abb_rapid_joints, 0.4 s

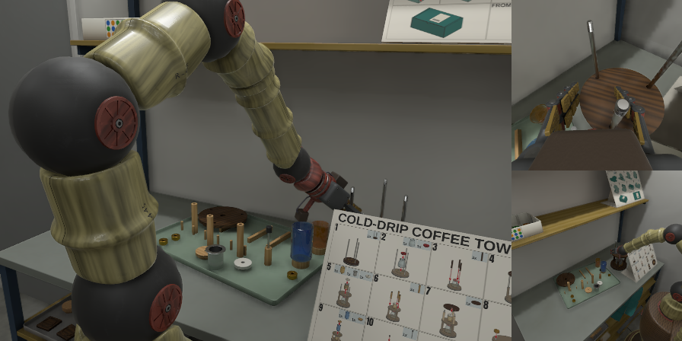R joints 19 -12 64 84 -96 26 124, 613 -323 996, 48 -62 -62, -82 -57 -6, 75. Torso joints 183. Base. Camera -361 -225 1397, 94 17 -28, 19 -98 2
MoveAbsJ [18.5,-11.9,63.9,84.1,-95.6,26.2,123.6], vmax, fine, tool0;
g_MoveTo 74.6;
Set_torso [182.7];
Set_base [0.0,0.0,0.0];

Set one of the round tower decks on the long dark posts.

MoveAbsJ [18.7,-11.9,64.9,83.5,-96.5,25.9,124.3], vmax, fine, tool0;
g_MoveTo 66.1;
Set_base [0.1,-0.1,0.0];
